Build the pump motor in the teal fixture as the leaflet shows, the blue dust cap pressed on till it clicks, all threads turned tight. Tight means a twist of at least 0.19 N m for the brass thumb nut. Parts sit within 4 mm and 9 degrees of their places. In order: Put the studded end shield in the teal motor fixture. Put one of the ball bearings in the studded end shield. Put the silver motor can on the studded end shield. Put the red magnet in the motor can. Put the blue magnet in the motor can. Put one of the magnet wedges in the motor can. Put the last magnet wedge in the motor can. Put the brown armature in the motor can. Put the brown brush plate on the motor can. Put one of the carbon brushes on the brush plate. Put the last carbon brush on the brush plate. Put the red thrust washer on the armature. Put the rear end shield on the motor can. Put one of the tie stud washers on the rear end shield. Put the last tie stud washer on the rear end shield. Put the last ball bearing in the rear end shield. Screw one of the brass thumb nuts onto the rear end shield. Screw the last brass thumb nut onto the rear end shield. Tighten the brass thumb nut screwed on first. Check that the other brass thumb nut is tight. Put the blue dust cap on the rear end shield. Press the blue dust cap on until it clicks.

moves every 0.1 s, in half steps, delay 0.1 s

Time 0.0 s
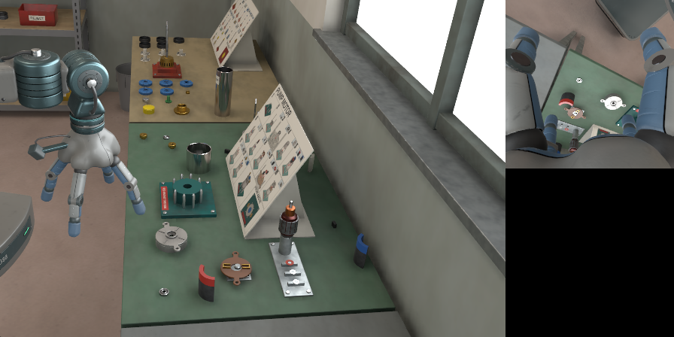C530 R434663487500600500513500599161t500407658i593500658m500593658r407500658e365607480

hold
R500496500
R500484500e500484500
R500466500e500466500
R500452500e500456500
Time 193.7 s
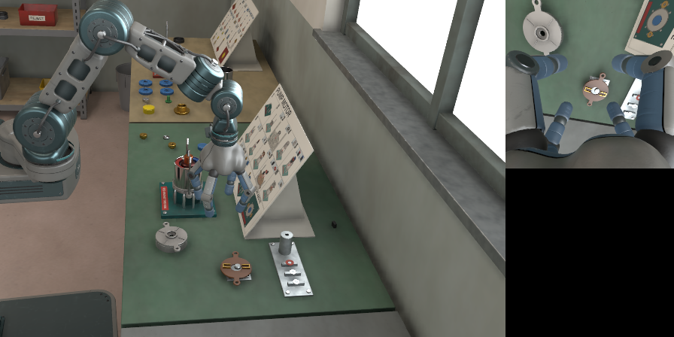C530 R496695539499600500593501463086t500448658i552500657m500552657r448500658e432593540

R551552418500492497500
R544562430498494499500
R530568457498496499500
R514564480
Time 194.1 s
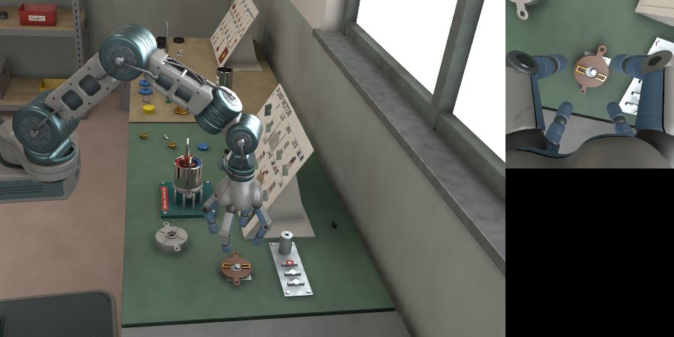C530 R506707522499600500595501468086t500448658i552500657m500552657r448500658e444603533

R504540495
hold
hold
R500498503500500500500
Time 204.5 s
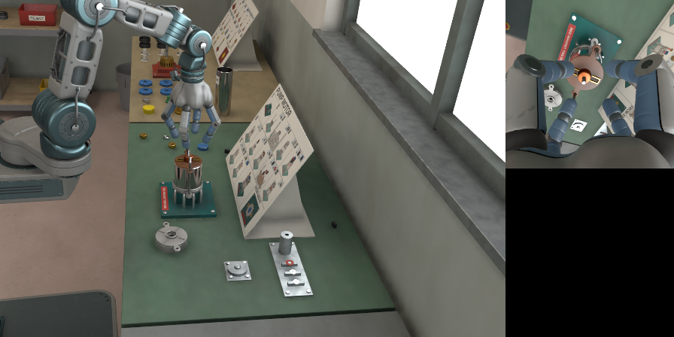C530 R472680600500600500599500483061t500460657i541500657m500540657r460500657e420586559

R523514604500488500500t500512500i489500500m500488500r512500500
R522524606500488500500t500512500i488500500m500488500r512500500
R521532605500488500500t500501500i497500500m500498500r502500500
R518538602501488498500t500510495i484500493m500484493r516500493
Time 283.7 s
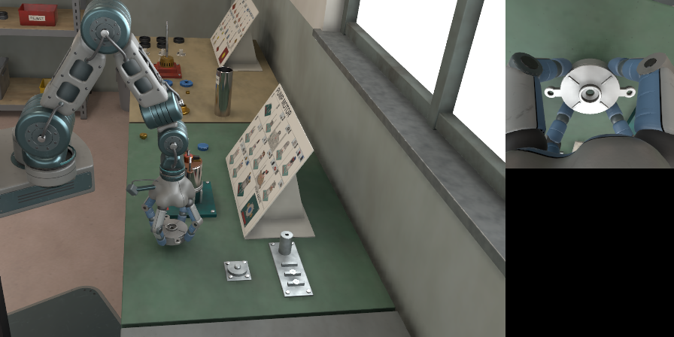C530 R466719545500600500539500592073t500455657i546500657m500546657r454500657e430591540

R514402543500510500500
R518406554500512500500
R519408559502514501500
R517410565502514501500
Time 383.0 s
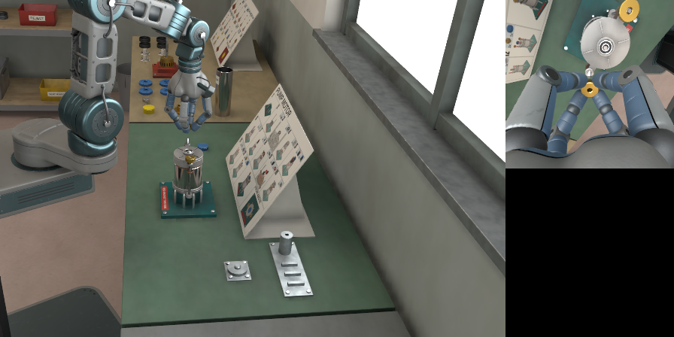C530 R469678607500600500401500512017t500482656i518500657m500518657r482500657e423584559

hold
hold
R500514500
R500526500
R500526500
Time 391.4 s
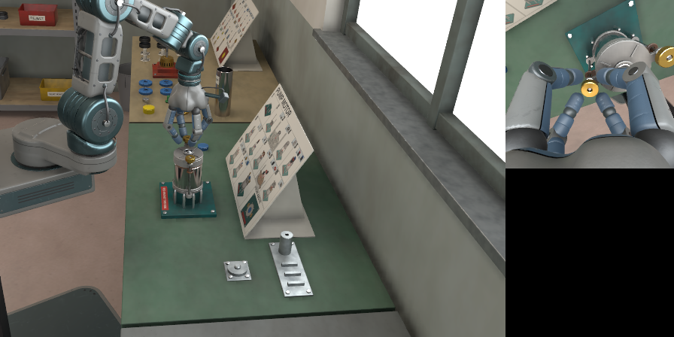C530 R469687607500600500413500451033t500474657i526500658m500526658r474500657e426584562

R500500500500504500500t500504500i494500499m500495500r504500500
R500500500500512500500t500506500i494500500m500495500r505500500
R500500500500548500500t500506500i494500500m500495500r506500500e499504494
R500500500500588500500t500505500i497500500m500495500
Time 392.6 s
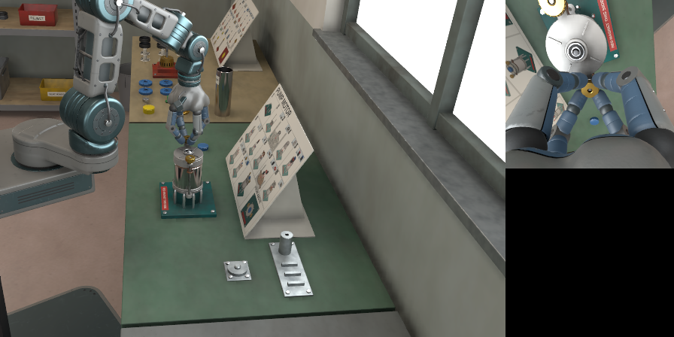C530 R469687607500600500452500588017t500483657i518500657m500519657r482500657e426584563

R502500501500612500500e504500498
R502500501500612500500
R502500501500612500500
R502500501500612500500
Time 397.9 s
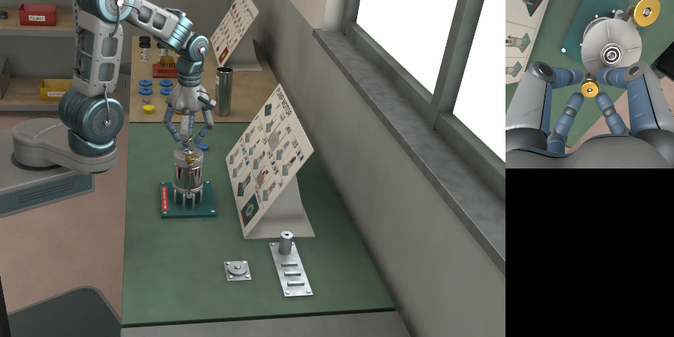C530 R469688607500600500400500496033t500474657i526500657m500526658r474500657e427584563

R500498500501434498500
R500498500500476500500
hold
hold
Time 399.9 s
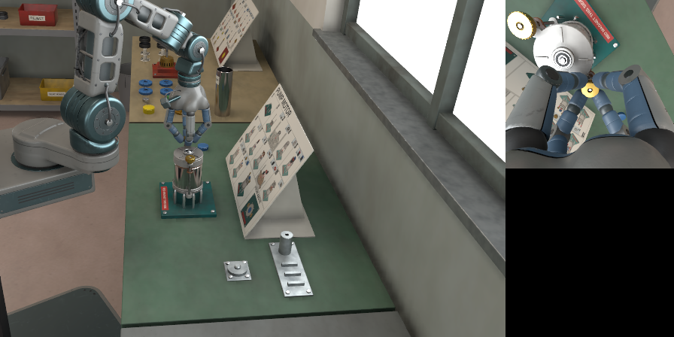C530 R469688607500600500489500599017t500483657i519500656m500518657r483500657e426584563

R499498502500612500500
R499498502500612500500
R500498500500612500500
R500498500500612500500
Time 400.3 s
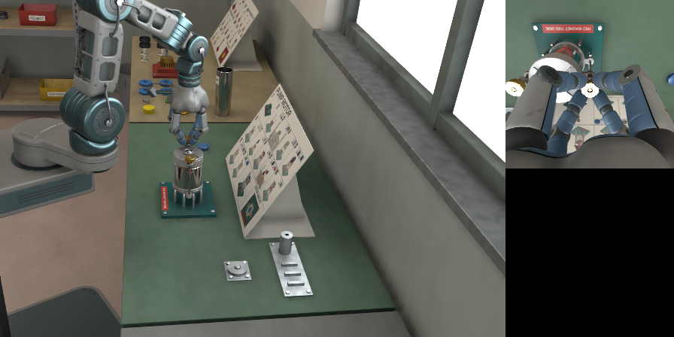C530 R469688607500600500566500575017t500483656i518500656m500518657r483500657e426584563

R500498500500612500500
R502498501500612500500
R502500501500612500500
R502500501500612500500
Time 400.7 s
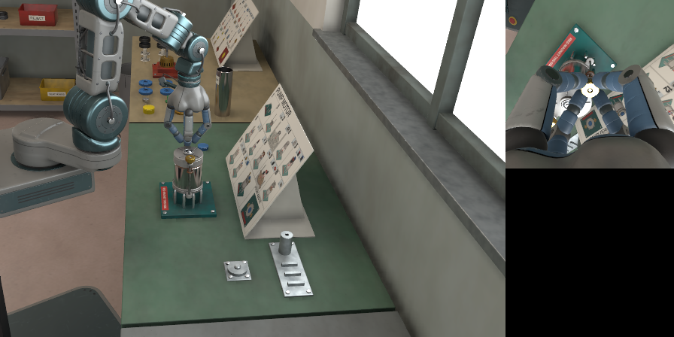C530 R469688607500600500600500503017t500482657i518500656m500518657r483500657e426584564

R502498501500612500500e500500497
R502498501500612500500
R500498500501612498500
R502500501500612500500
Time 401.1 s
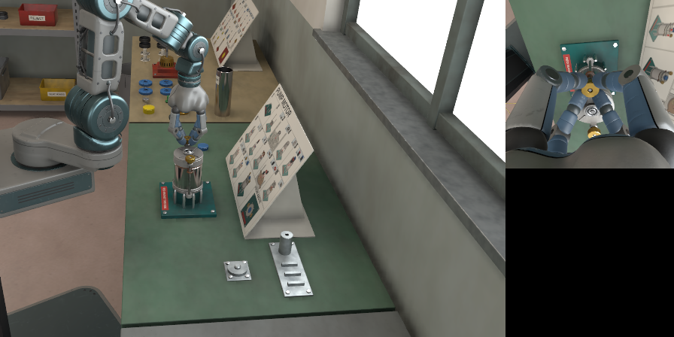C530 R469688607500600500570500428017t500482657i518500656m500518657r483500657e426584564

R500500500500612500500
R500498500500612500500
R500498500500612500500
R501500498500604500500
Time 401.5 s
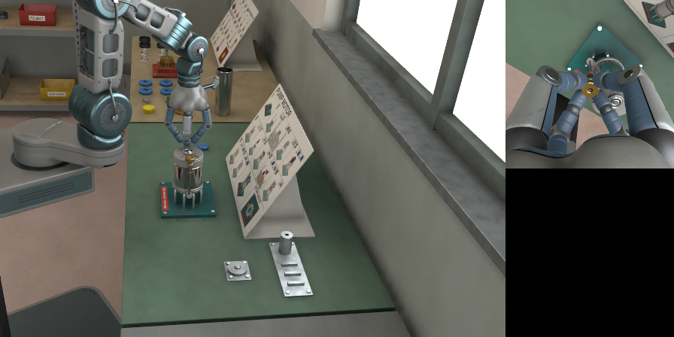C530 R469688607500600500494500400017t500483656i518500656m500518657r483500657e425583565

R500500500498566499500
hold
R501498498500504500500
hold
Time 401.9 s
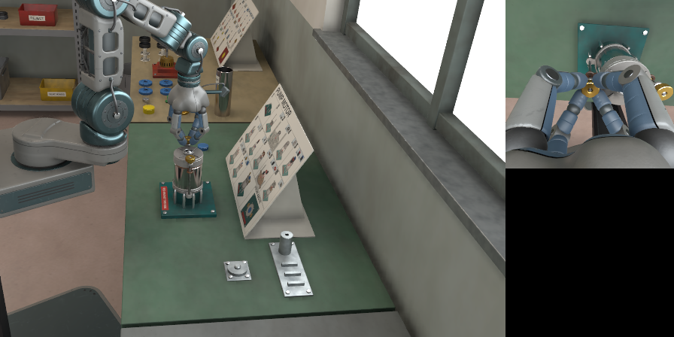C530 R469688607500600500447500415017t500483656i518500656m500518657r483500657e424583567

hold
R500498500500498500500t500514493i480500489m500478488r521500488
R500500500500488500500t500505498i493500497m500492497r507500497
R501500498500450500500t500499500i501500500m500501500r499500500e508500491
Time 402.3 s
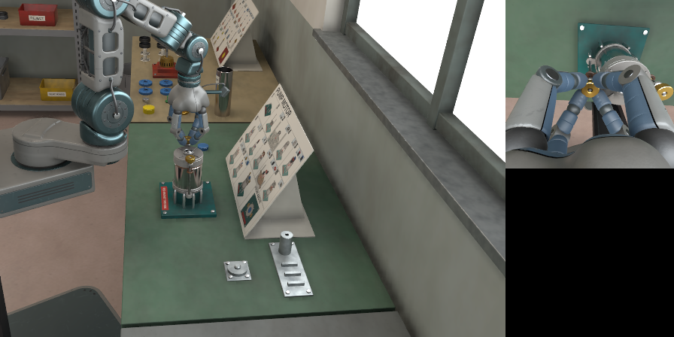C530 R469688607500600500448500414017t500482657i519500656m500518657r482500657e424583567

R501500498500412500500t500497500i503500500m500503500r497500500
R500500500500392500500t500495500i505500500m500505500r495500500
R500500500500388500500t500494499i507500500m500506499r494500499
R500500500500388500500t500494500i504500501m500505500r494500500
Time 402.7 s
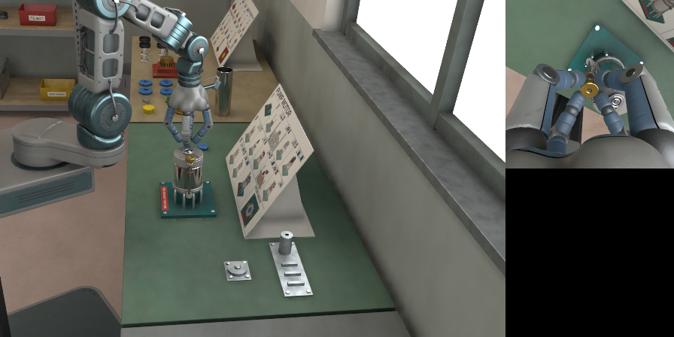C530 R469688607500600500509500400026t500478657i522500656m500523658r478500657e425583565

R500500500500388500500t500497501m500503500r497500500
R499500502500388500500t500499501
R500500500500388500500
R501500498500388500500
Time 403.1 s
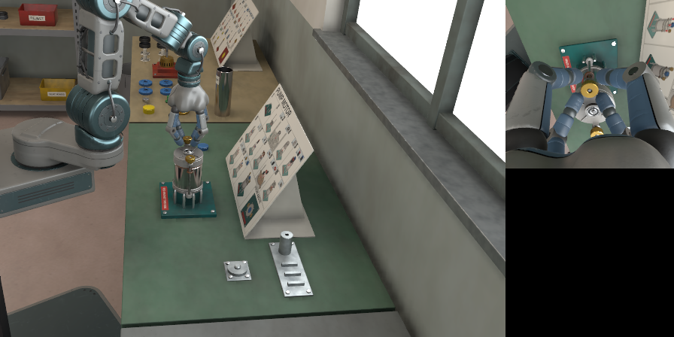C530 R469688607500600500580500439033t500474658i525500657m500526657r474500657e425583565

R500500500499388502500i501500500
R499500502499388502500
R500500500500390500500
R500500500502390501500
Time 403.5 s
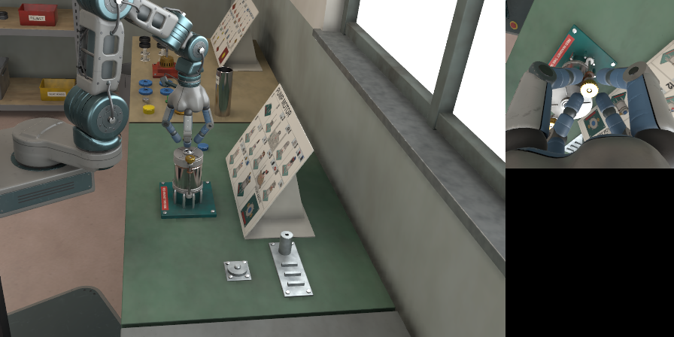C530 R469688607500600500598500518033t500474658i526500657m500526657r474500657e426584564

R500498500500388500500
R500500500500388500500
R500500500500388500500
R500500500500388500500
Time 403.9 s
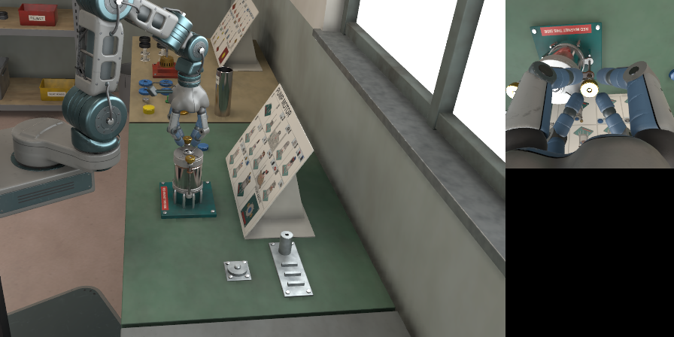C530 R469688607500600500554500584033t500474658i526500657m500526657r474500657e426584563

R500500500500388500500
R500500500500388500500
R500500500500388500500
R500498500500390500500
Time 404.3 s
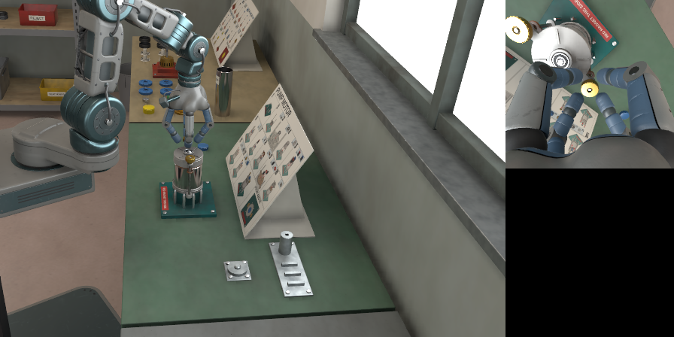C530 R469688607500600500475500597033t500474658i526500657m500526657r474500657e426584563

R500498500500390500500
R500500500500388500500
R500502500500388500500
R500500500501388498500
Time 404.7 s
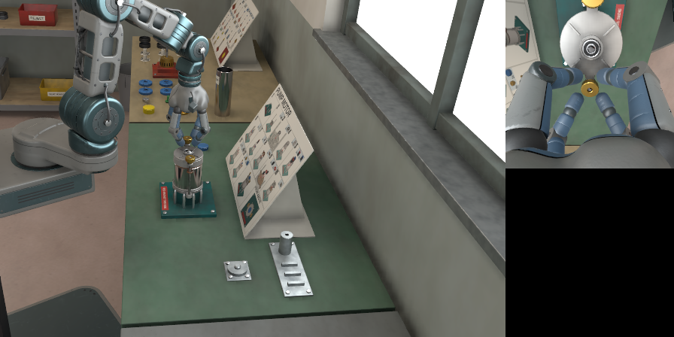C530 R469688607499600500412500547033t500474658i526500657m500526657r474500657e427584563

R500498500501388498500
R500498500500388500500
R500500500500396500500
R500500500500434500500
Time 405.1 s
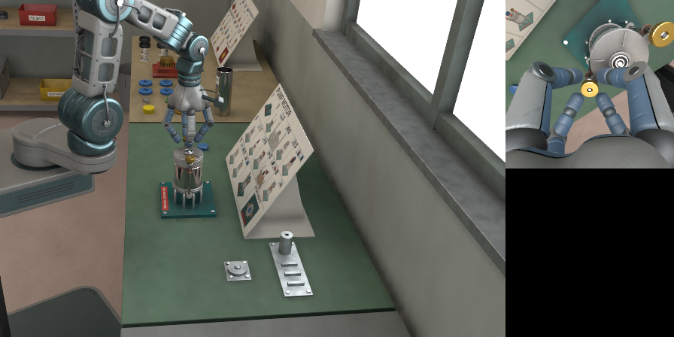C530 R469688607500600500405500468033t500474658i526500657m500526657r474500657e427584563

hold
R500500500
hold
Rt500505500i495500500m500496500r504500500
hold
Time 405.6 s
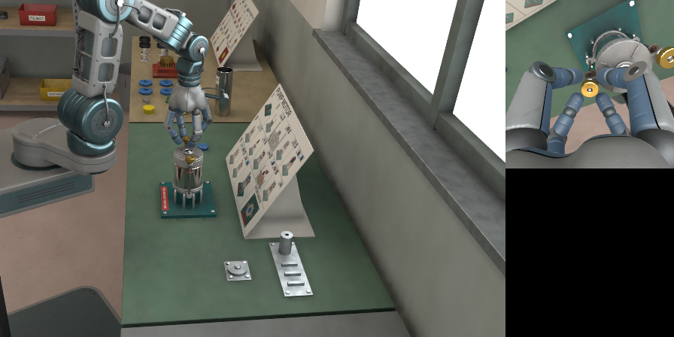C530 R469688607500600500413500450033t500474658i526500657m500526657r474500657e427584563

Rt500505500i495500500m500495500r504500500
R500500500500504500500t500505500i495500500m500495500r504500500
R500500500500512500500t500505500i495500500m500495500r504500500
R500500500500548500500t500505500i495500500m500495500r504500500e501504496
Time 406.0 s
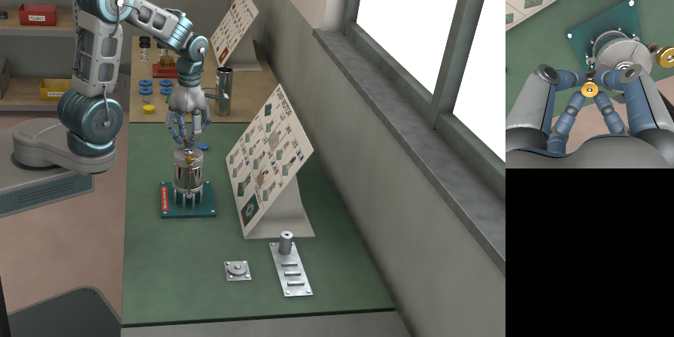C530 R469688607500600500413500451024t500479658i522500657m500522657r478500657e427584563

R500500500500588500500t500500499i500500499m500501500r504500500
R498500499500608500500t500505497i493500496m500493496r505500497
R500502500500612500500t500513493i482500490m500482490r517500491
R500500500500612500500t500520490i472500484m500472484r526500484
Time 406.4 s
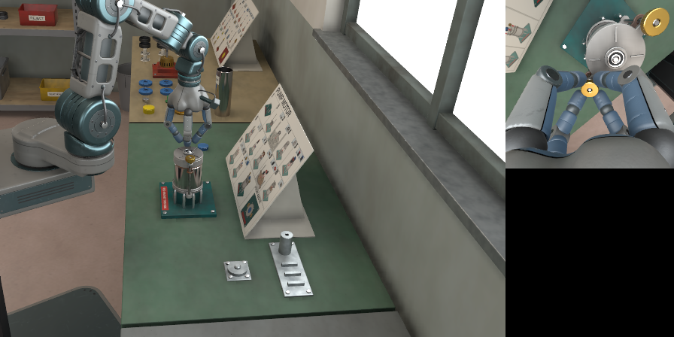C530 R469688607500600500400500503021t500481658i520500657m500520658r480500658e427585562

R500500500500612500500t500520489i471500482m500471482r527500483
R499500502500610500500r527500483
R499498502500610500500i472500483
R500498500500612500500
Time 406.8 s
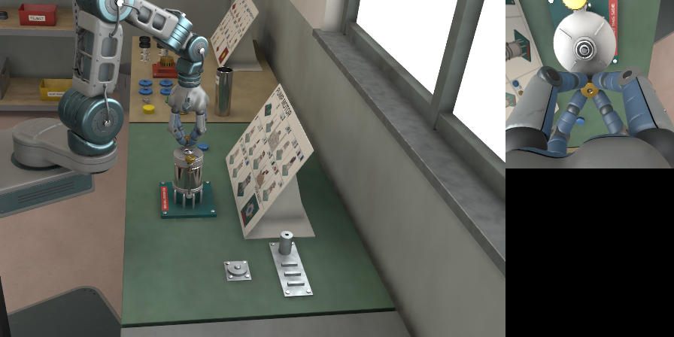C530 R469688607500600500434500575017t500483657i518500657m500518657r482500656e426584563

R502500501500612500500e503502500
R502500501500612500500
R502498501500612500500
R502500501500612500500
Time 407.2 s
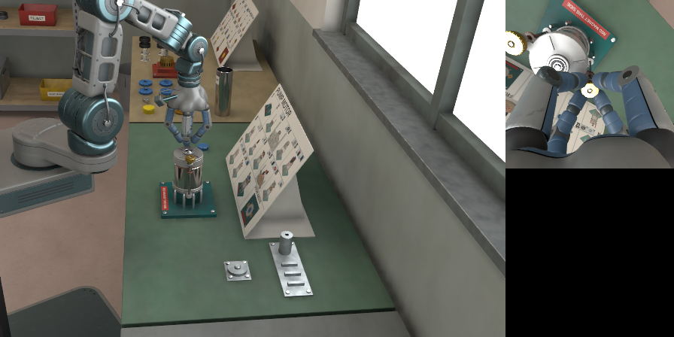C530 R469688607500600500510500599017t500483657i518500657m500519657r482500656e426584563

R502500501500612500500
R502498501500612500500
R502500501500612500500
R502500501500612500500
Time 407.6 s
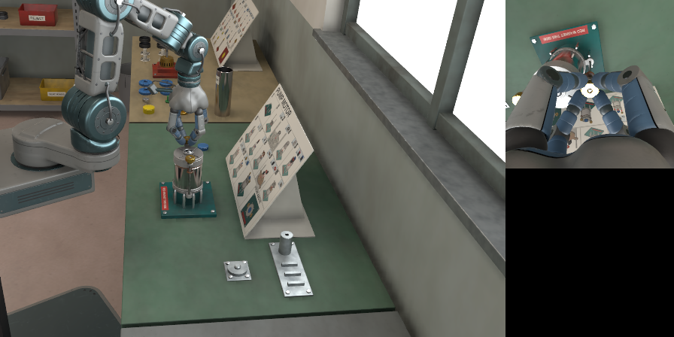C530 R469688607500600500574500568017t500483657i518500657m500518657r482500656e426584564

R502500501500612500500e500500497
R500500500500610500500
R501500498501610498500
R501500498500612500500
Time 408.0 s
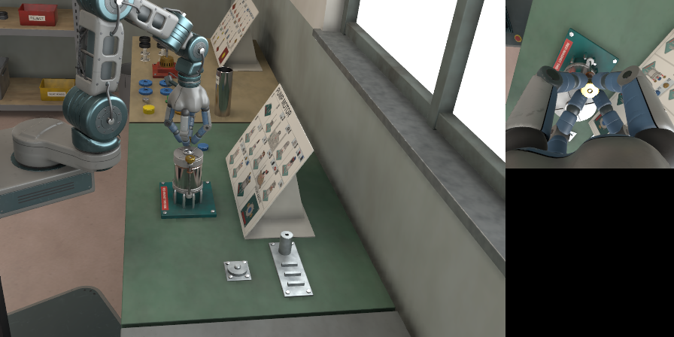C530 R469688607500600500600500492017t500483657i518500657m500518657r482500656e426584564

R501500498500612500500
R501500498500612500500
R500500500500612500500
R500500500500612500500e500498503
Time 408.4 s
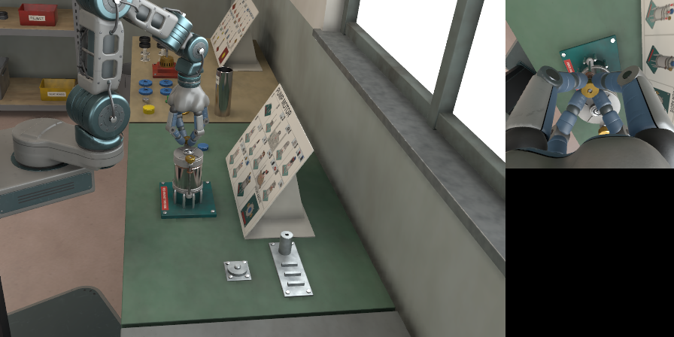C530 R469688607500600500554500416017t500483657i518500657m500518657r482500656e425584565

R500500500500612500500
R500500500500612500500
R500500500499604502500
R500500500500566500500
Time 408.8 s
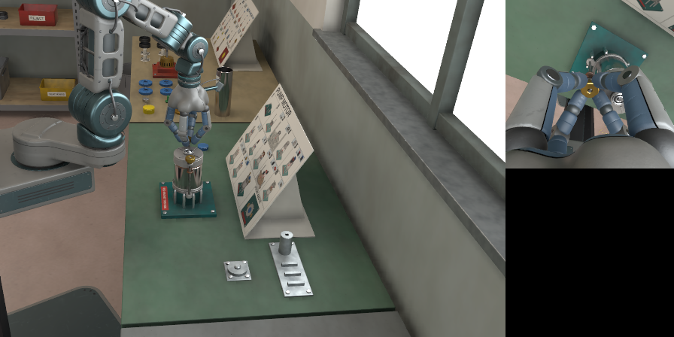C530 R469688607500600501474501403017t500483657i518500657m500518657r482500656e425583566

hold
Rt500517491i475500486m500474485r524500486
Rt500513493i480500489m500479489r519500489
Rt500510495i485500492m500484492r515500492
R500500500499498502500t500504499i495500498m500494498r505500498
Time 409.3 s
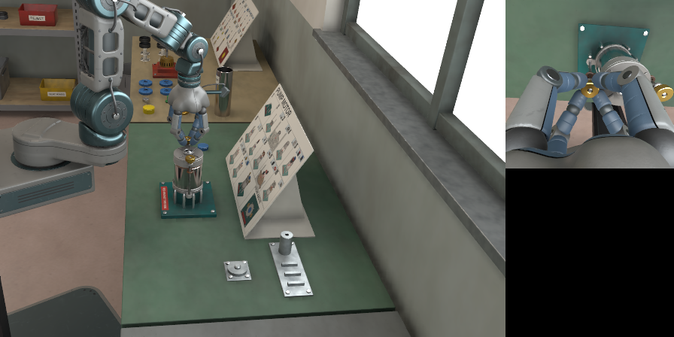C530 R469688607500600501448501415017t500483657i518500657m500519657r482500656e424583566

R500500500499490502500t500499500i501500500m500501500r499500500
R500500500500452500500t500497500i503500500m500503500r497500500
R498500499501412498500t500495499i505500499m500505499r495500499
R500500500500392500500t500493500i506500500m500506500r493500500
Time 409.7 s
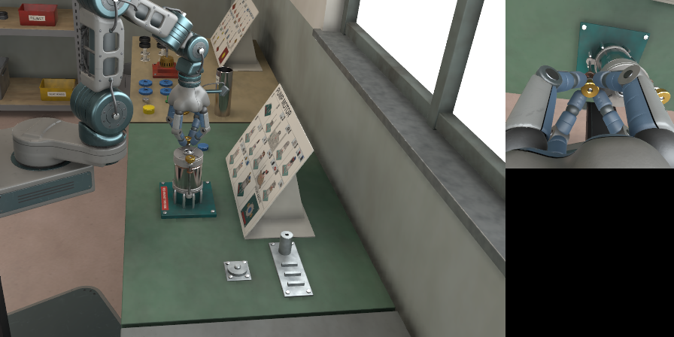C530 R469688607500600500461500408021t500481657i520500657m500521657r480500657e425583566

R500500500500388500500t500494500m500504500
R500500500500388500500t500497501r498500501
R500500500500388500500
R500500500500388500500
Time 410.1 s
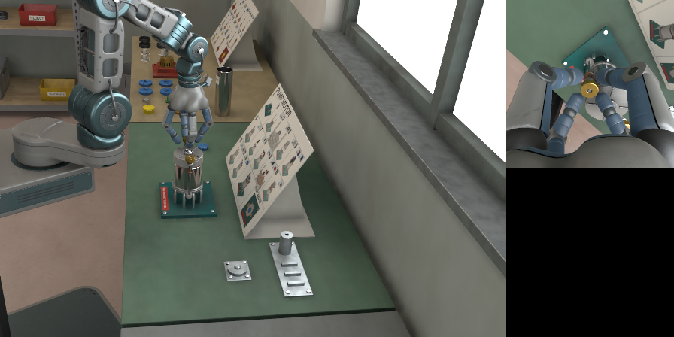C530 R469688607500600500540500408033t500474657i525500657m500526657r473500657e425583565

R500500500500388500500e506504489
R500498500500388500500
R500500497500388500500
R502500501499388502500
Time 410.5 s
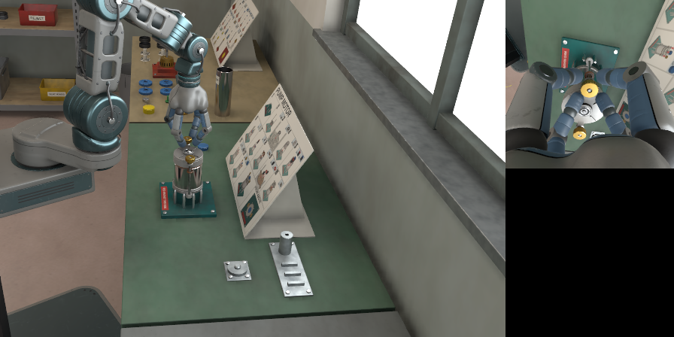C530 R469688607500600500594500467033t500474658i526500657m500526657r474500657e426584564

R500500503499388502500
R500500500500390500500
R498500499502390501500
R500500500500388500500
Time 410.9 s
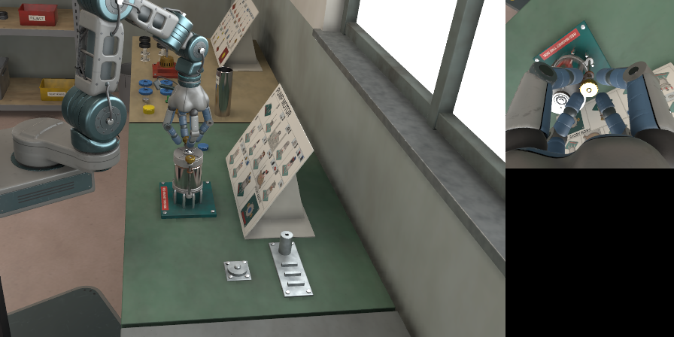C530 R469688607500600500588500547033t500474658i526500657m500526657r474500657e426584564

R500500500500388500500
R500500500500388500500
R500500500500388500500
R500500500500388500500
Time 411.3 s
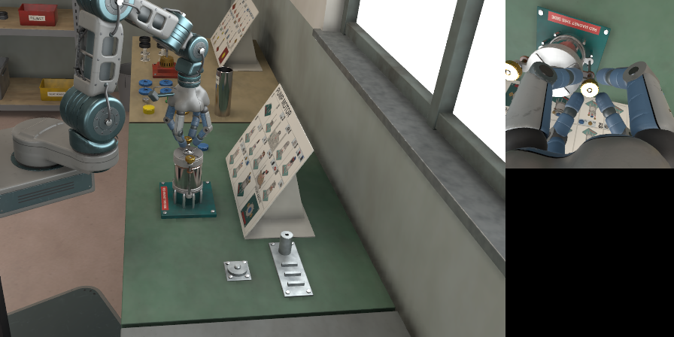C530 R469688607500600500525500597033t500474658i526500657m500526657r474500657e426584563

R500500500500388500500
R500498500500388500500
R500498500500390500500
R500500500500390500500
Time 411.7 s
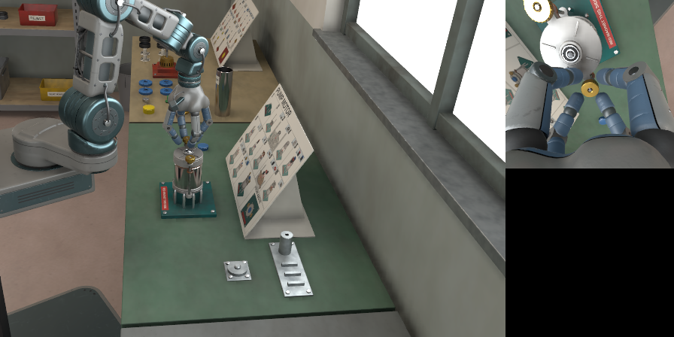C530 R469688607500600500446500584033t500474658i526500657m500526657r474500657e427584563

R500500500500388500500
R500500500501388498500
R500500500501388498500
R500500500500388500500
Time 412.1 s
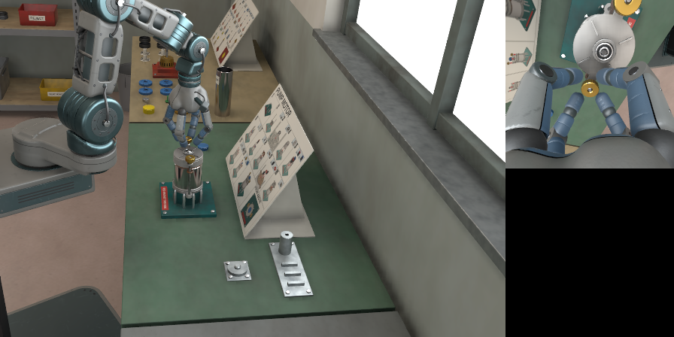C530 R469688607500600500402500518033t500474658i526500657m500526657r474500657e427584563

R500500500500396500500
R500500500500434500500
hold
hold
